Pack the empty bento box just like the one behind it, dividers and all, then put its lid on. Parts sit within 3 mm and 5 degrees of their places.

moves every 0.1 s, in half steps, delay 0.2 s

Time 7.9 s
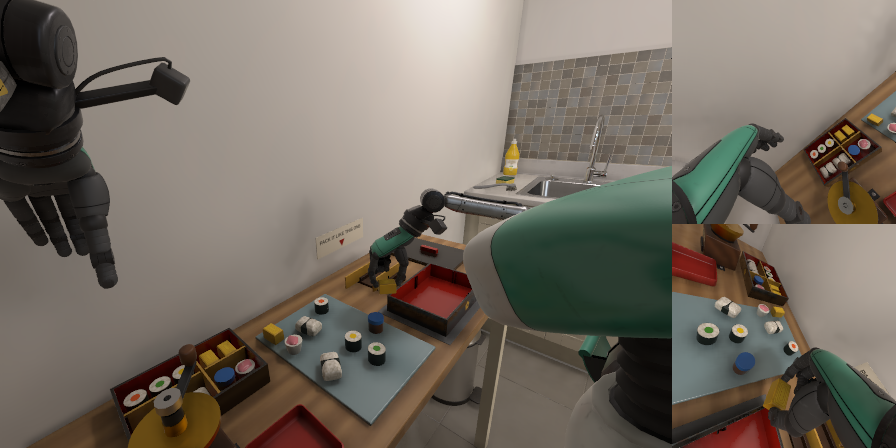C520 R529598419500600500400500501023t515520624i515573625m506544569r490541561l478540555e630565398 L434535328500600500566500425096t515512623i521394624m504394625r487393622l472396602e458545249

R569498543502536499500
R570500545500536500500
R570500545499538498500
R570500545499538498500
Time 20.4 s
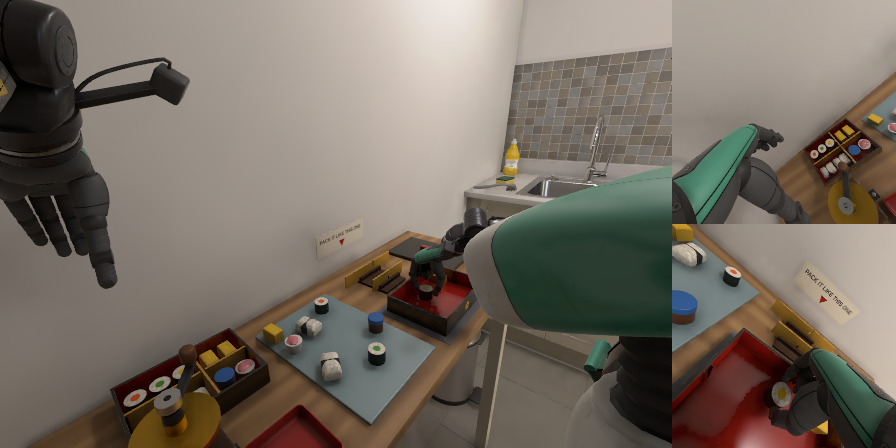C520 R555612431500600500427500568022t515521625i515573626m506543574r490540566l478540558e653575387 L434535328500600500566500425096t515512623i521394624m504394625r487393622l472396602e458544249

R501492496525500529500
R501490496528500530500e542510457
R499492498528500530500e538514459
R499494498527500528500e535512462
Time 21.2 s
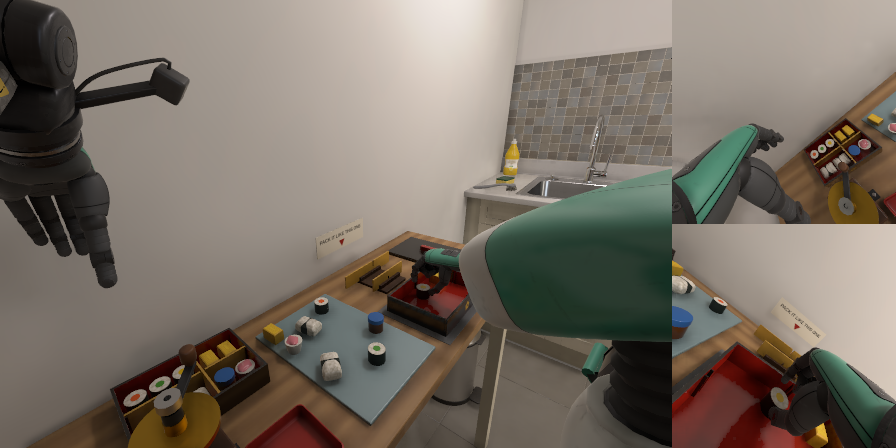C520 R554609431471592528433460562023t515521625i515573626m506543574r490540566l479539559e665577374 L433535328500600500566500425096t515512623i521394624m504394625r487393622l472396602e458545249

hold
hold
hold
R500484500
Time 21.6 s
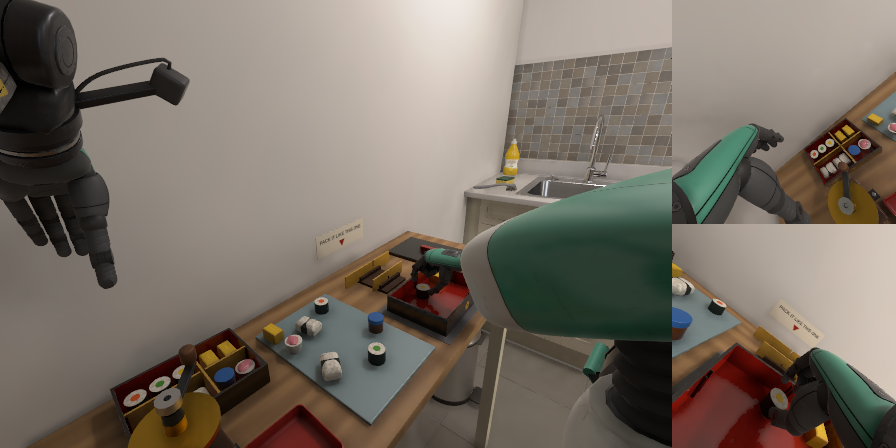C520 R554609431469591528434458562023t515521625i515573626m506543574r490540566l479539559e665577374 L434535328500600500566500425096t515512623i521394624m504394625r487393622l472396602e458545249

R499468496t500498500i500502500
R489458483499500498500t500497500i500503500
R474460465497500497500
R455472440493500492500
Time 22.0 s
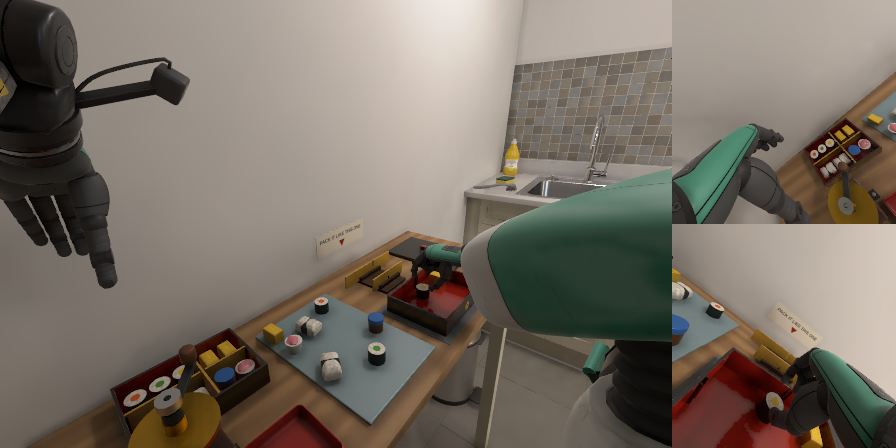C520 R553605431469591529434458562024t514520625i515574626m506543574r490540566l479539559e665577374 L434535328500600500566500425096t515512623i521394624m504394625r487393622l472396602e458545249

R442486423487500488500
R436496412486500484500e436484564
R434498413485500482500e423476568
R434498411486498484500e411470564
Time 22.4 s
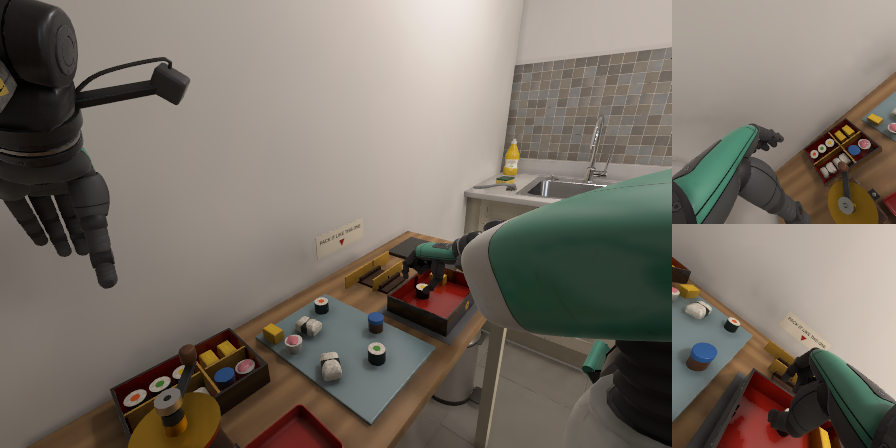C520 R544601418475594523432466565027t514518625i515576626m506543574r490540566l479539559e659576381 L434535328500600500566500425096t515512623i521394624m504394625r487393622l472396602e458545249

R436500412486500484500e400468560
R436500412486500484500
R435498415486500484500
R434500413484500485500
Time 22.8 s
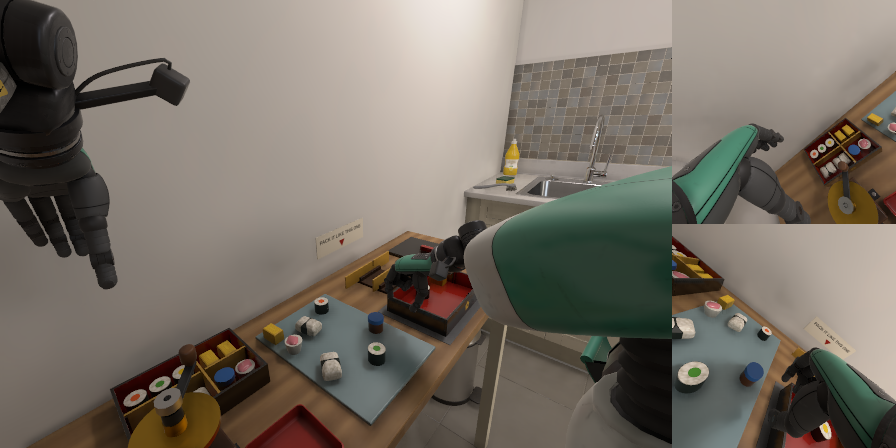C520 R532601400486598513428481567027t514518625i515576626m506543574r490540566l479539559e642571394 L434536328500600500566500425096t515512623i521394624m504394625r487393622l472396602e458545249

R438504416486500484500e383468523
R449512429489498487500e404474511
R462516448493498492500
R481512471
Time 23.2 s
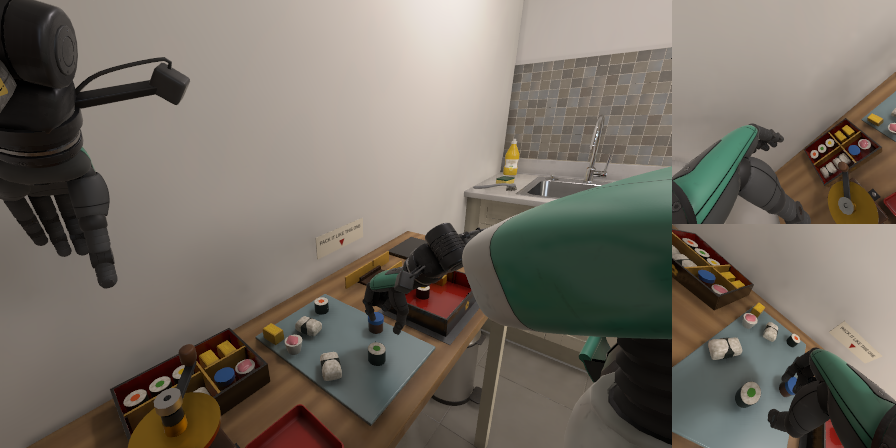C520 R519601382497600503427496568027t514518625i515576626m506543574r490540566l479539559e618564401 L434535328500600500566500425096t515512623i521394624m504394625r487393622l472396602e458545249

R494506489497500499500
hold
hold
R501516502
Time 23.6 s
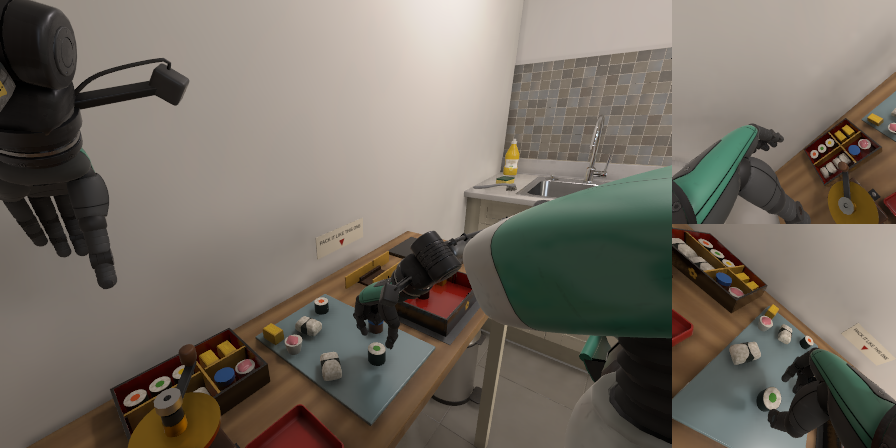C520 R516604377500600500427500568027t514518625i515576626m506543574r490540566l479539559e608563402 L434536328500600500566500425096t515512623i521394624m504394625r487393622l472396602e458545249

R501534504
R503542503
R503536501
R502522499
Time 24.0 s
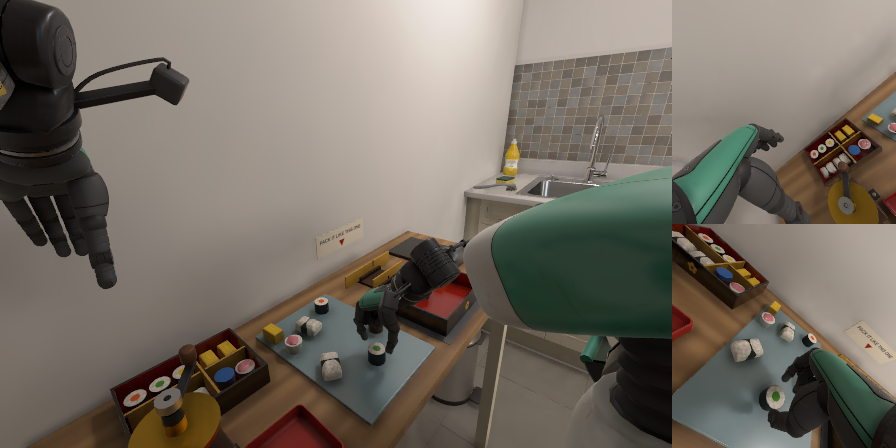C520 R516608377500600500427500568027t514518625i515576626m506543574r490540566l479539559e609564402 L434535328500600500566500425096t515512623i521394624m504394625r487393622l472396602e458544249

hold
hold
hold
Rt501507500i500494500
hold
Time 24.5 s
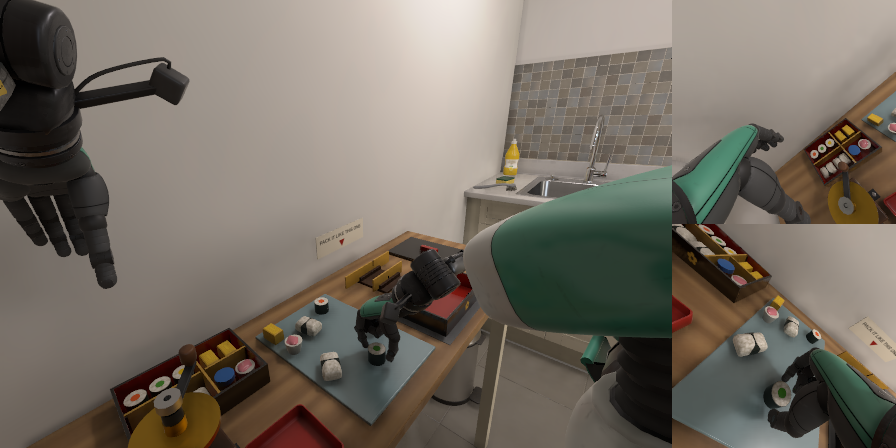C520 R516612377500600500427500568027t514518625i515576626m506543574r490540566l479539559e609567402 L434535328500600500566500425096t515512623i521394624m504394625r487393622l472396602e458544249

Ri500494500
Rt500501500i500498500
Rt500504499i501495499m500500498r500500498l500500499
Rm500500497r500500497l500500498
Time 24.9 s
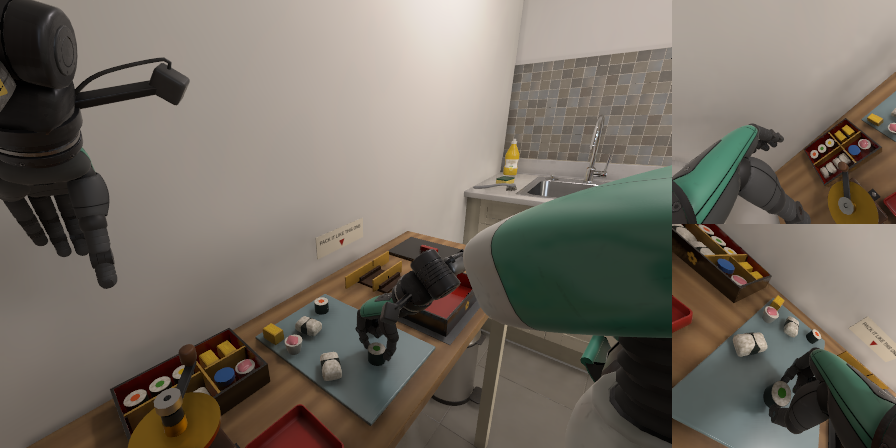C520 R516612377500600500427500568019t515524625i515571626m506543574r490540566l479539559e609567402 L434535328500600500566500425096t515512623i521394624m504394625r487393622l472396602e458544249

R501484502t500505499i500495499m500500497l500500497
R501458504m500500497r500501497
R510436516
R526430537m500500498r500501498
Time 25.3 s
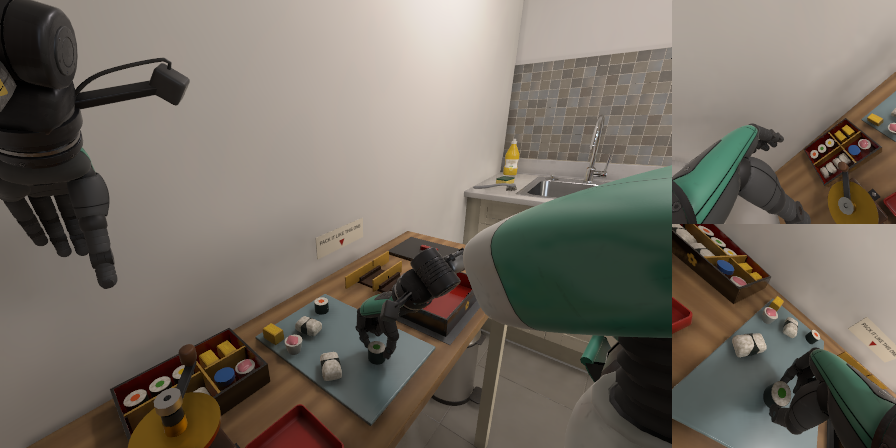C520 R516610378500600500427500568017t515524624i515570625m506543571r490540563l478540557e609566402 L434536328500600500566500425096t515512623i521394624m504394625r487393622l472396602e458545249

R543444559e567488491
R554468574
R560488583
R561496586
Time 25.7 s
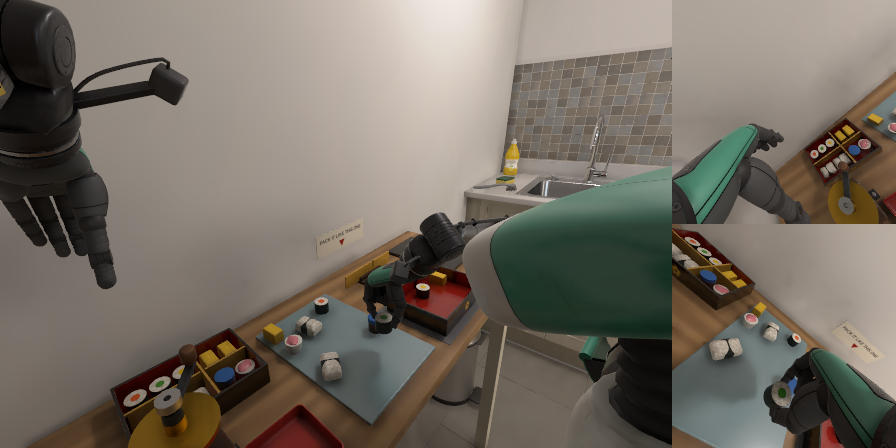C520 R520599384500600500427500568017t515524624i515570625m506543569r490541561l478539556e617563401 L433535328500600500566500425096t515512623i521394624m504394625r487393622l472396602e458545249

R561500586
R560500584
R560500584
R560502584
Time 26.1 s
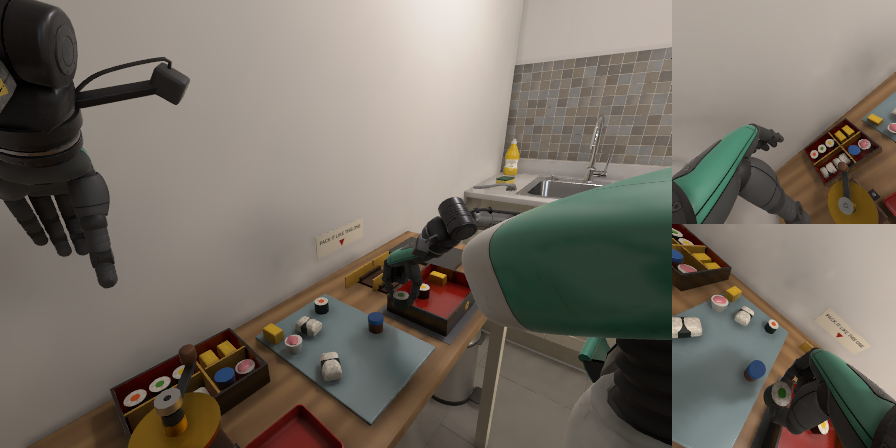C520 R534597403500600500427500568017t515524624i515570625m506543569r490541561l478539556e633568397 L434535328500600500566500425096t515512623i521394624m504394625r487393622l472396602e458545249

R555506576
R544510563
R530510540
hold
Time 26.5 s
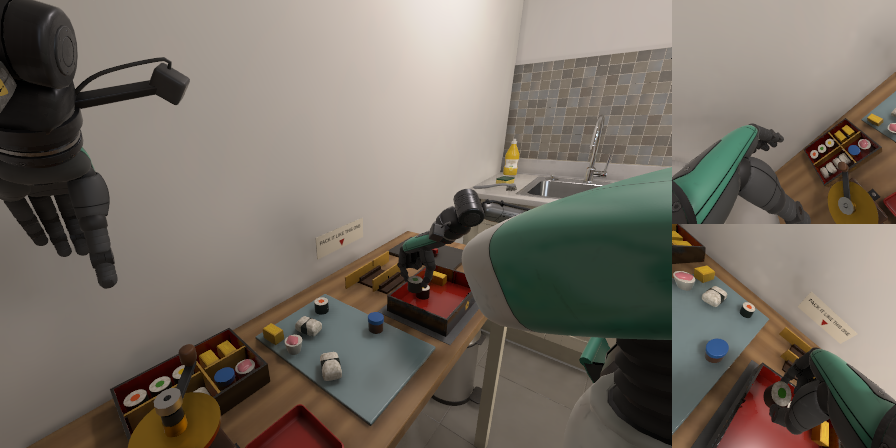C520 R545598418500600500427500568017t515524624i515570625m506543569r490541561l478539556e645571392 L434535328500600500566500425096t515512623i521394624m504394625r487393622l472396602e458545249

R503500503
hold
hold
R499530498501502502500
R499556498
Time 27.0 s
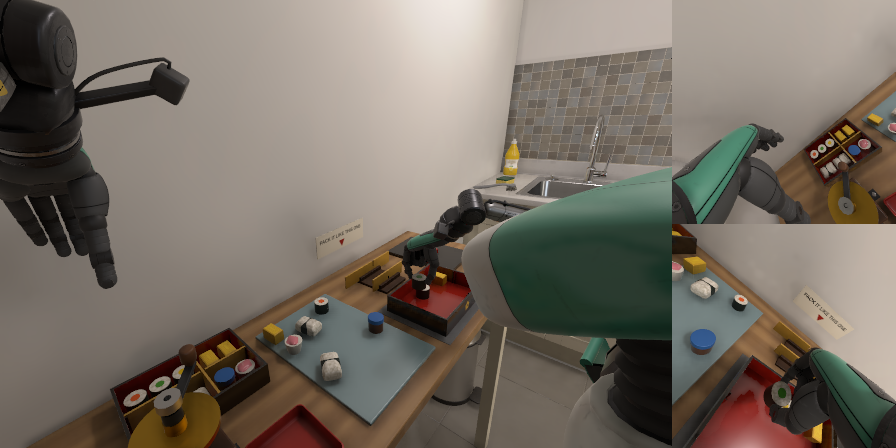C520 R549599423500600500427500568017t515524624i515570625m506543569r490541561l478539556e647572391 L434535328500600500566500425096t515512623i521394624m504394625r487393622l472396602e458545249

R501566497e511504494
R499552498t500503500i500497500
R499528498t500501500i500499500
Rt500499500i500501500
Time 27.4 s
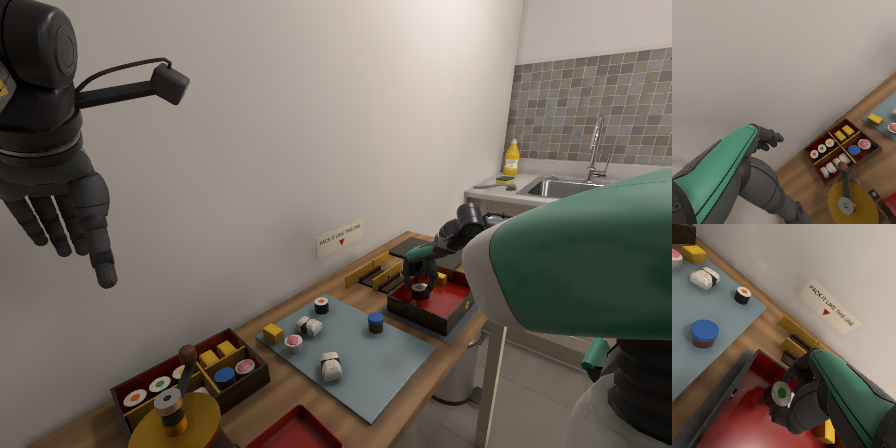C520 R548607423500600500427500569017t515524624i515570625m506543569r490541561l478539556e649574390 L434535328500600500566500425096t515512623i521394624m504394625r487393622l472396602e458545249

Rt500499500
Rt500498500i500502500
Rt500498500i500502500
hold
